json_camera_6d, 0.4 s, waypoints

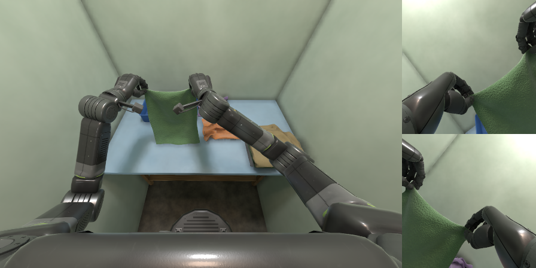R -33 -187 571, -18 -6 98, -20 -98 -10, 0, tips 17 46 121, 20 61 126, 5 59 126, -13 52 122, -27 54 110. L -242 -186 571, 12 -7 99, -13 99 9, 0, tips 17 -46 122, 20 -59 126, 4 -57 126, -13 -50 122, -27 -53 110. Base. Head 0 52. Camera 665, 0 -61 -79
{"right": {"position": [-0.033, -0.187, 0.571], "rotation": [-0.963, 0.213, -0.167, -0.198, -0.975, -0.101], "gripper": 0.000, "thumb": [0.017, 0.046, 0.121], "index": [0.020, 0.061, 0.126], "middle": [0.005, 0.059, 0.126], "ring": [-0.013, 0.052, 0.122], "little": [-0.027, 0.054, 0.110]}, "left": {"position": [-0.242, -0.186, 0.571], "rotation": [0.984, 0.142, -0.109, -0.133, 0.987, 0.086], "gripper": 0.000, "thumb": [0.017, -0.046, 0.122], "index": [0.020, -0.059, 0.126], "middle": [0.004, -0.057, 0.126], "ring": [-0.013, -0.050, 0.122], "little": [-0.027, -0.053, 0.110]}, "base": [0.000, 0.000, 0.000], "head": [0.000, 0.906]}

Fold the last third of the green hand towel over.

{"right": {"position": [-0.034, -0.234, 0.556], "rotation": [-0.963, 0.215, -0.163, -0.185, -0.966, -0.182], "gripper": 0.000, "thumb": [0.019, 0.068, 0.109], "index": [0.020, 0.040, 0.118], "middle": [0.005, 0.048, 0.121], "ring": [-0.013, 0.053, 0.122], "little": [-0.027, 0.053, 0.110]}, "left": {"position": [-0.241, -0.233, 0.556], "rotation": [0.984, 0.140, -0.113, -0.120, 0.978, 0.168], "gripper": 0.000, "thumb": [0.019, -0.069, 0.109], "index": [0.020, -0.038, 0.118], "middle": [0.005, -0.046, 0.121], "ring": [-0.013, -0.050, 0.122], "little": [-0.027, -0.052, 0.110]}, "base": [0.000, 0.000, 0.000], "head": [-0.001, 0.906]}
